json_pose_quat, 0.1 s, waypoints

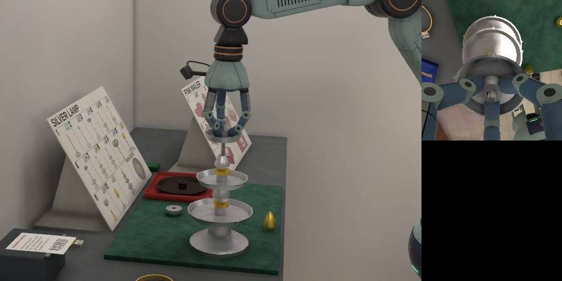R 521 161 276, 1 0 -100, -66 -75 -1, 16, tips 0 -17 145, 14 8 145, -13 8 145. Base. Camera 406 1402 601, 11 -96 -27, -99 -12 4
{"arm": {"position": [0.521, 0.161, 0.276], "rotation": [0.004, -0.936, 0.353, -0.003], "gripper": 0.016, "thumb": [0.000, -0.017, 0.145], "index": [0.014, 0.008, 0.145], "middle": [-0.013, 0.008, 0.145]}, "base": [0.000, 0.000, 0.000]}

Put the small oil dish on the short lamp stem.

{"arm": {"position": [0.522, 0.161, 0.245], "rotation": [0.002, -0.936, 0.353, -0.006], "gripper": 0.020, "thumb": [0.000, 0.011, 0.127], "index": [-0.016, -0.013, 0.119], "middle": [0.018, -0.014, 0.118]}}
